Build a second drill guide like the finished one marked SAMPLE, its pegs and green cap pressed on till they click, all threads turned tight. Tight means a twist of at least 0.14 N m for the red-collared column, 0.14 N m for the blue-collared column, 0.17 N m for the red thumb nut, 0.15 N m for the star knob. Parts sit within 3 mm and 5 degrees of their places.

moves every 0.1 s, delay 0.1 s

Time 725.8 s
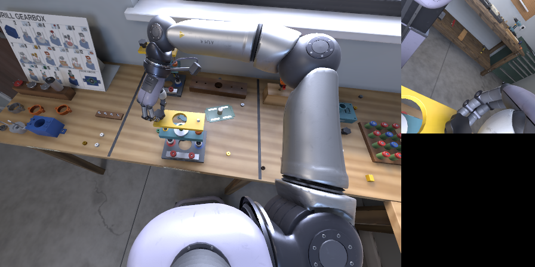C563 R467595317501600500440501420024t509522603i521558605m505559605r492537546e547547309 E494563

R499499499500549501500
R499499499500547501500t512516496i497490497
R500499499500535501500
hold
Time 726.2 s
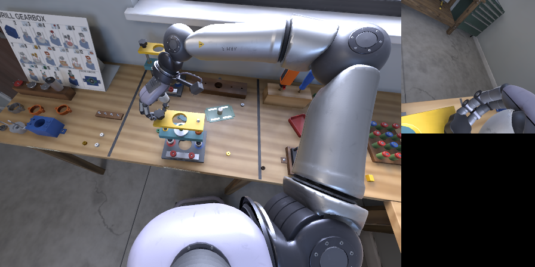C563 R467596317501600500408501461023t507522603i522558605m505558604r492537546e556540304 E494563

Rt515517496i497489497
hold
hold
hold
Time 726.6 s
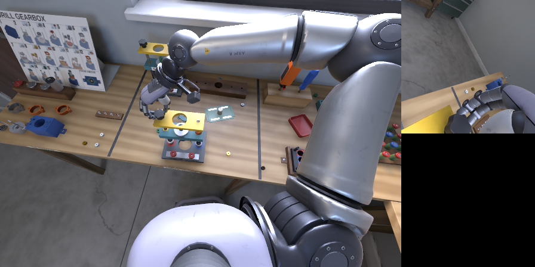C563 R467596317500600500403500477023t506522603i521558605m505558604r492537546e558536302 E494563

Rt512513497i497492498m500495499
Rt504504499i499497499m500498499
Rt500499500i500501500m500501500
Rt500498500i500502500m500502500
Rt501496500i500503500m500503500
Rt501496500i500504500m500504500
Rt505488501i499511500m500510500r500499504
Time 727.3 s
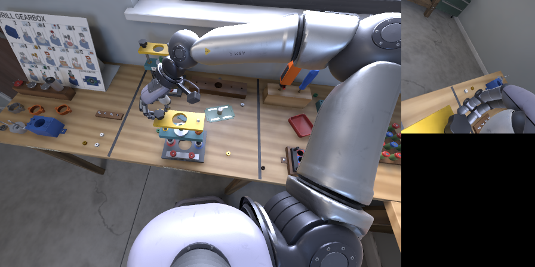C563 R468595317500600500403500478029t505519603i522561605m506561605r492537546e558536302 E494563

Rt505490501i499509500m500508500r500497505
Rt506493501i498505500r500498506
Rr500499505
Rr500500504
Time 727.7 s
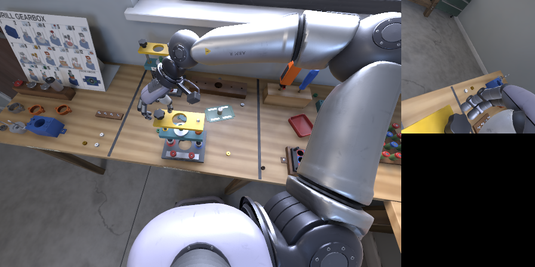C563 R468595317500600500402500478048t511509604i520570605m506569605r492534552e558536302 E494563

Rt501500500
Rt501500500
Rr500500501
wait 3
R500488499500499500500
R502477499500498500500
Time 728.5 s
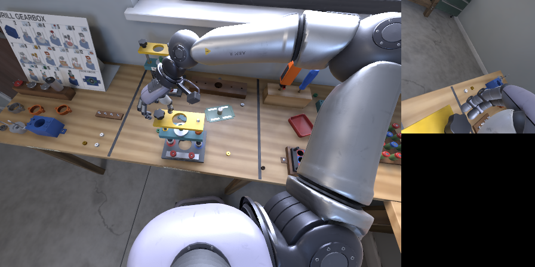C563 R468595317500600500402500478048t512509605i520569605m506570605r492534556e558536302 E494563

R509471500500496500500
R519473501500493500500
R535481502500488500500
R549490503500484500500
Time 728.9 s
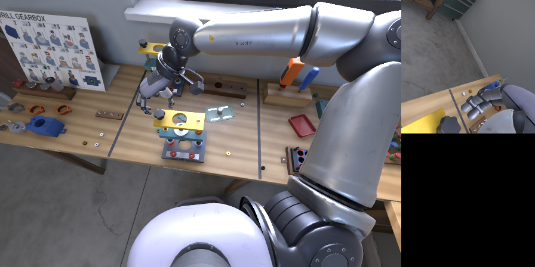C563 R470588317500600500403500474048t512509605i520569605m506570605r492534556e560535300 E494563

R560501504500480500500
R566508504500477499500
R567513505500475499500
R566516504500473499500
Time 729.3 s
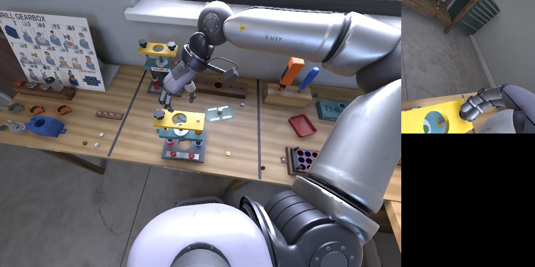C563 R487587319500600500410500456048t512509605i520569605m506570605r492534556e572540297 E494563

R565518505500471499500
R564519504500470499500
R563519505499469499500
R563518504499469499500
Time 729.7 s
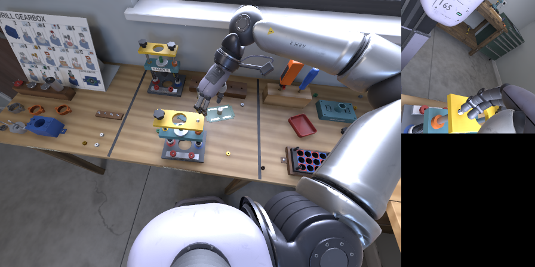C563 R508592320500600501428501431048t512509605i520569605m506570605r492534556e581547294 E494563

R562518504499468499500
R561518504500467499500e513517493
R561517505500467499500e512516493
R561517505500467499500e511513492
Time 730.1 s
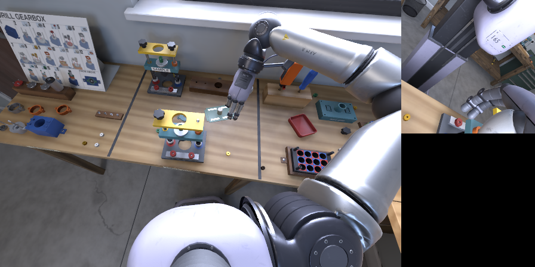C563 R528598322500600500455500410048t512509605i520569605m506570605r492534556e586552291 E494563

R561517505500467499500e510507491
R560517504500466499500e508498490
R559517504500466499500e507492489
R559517504500466499500e506487488
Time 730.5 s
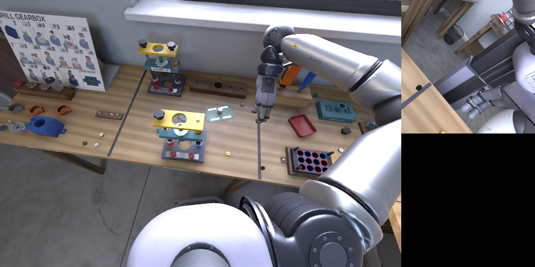C563 R548604324499600500490500401048t512509605i520569605m506570605r492534556e589555288 E494563

R560516504500466499500e506485486
R561516505500466499500e505485487
R561516505500466499500e505485486
R561517505500467499500e505485485
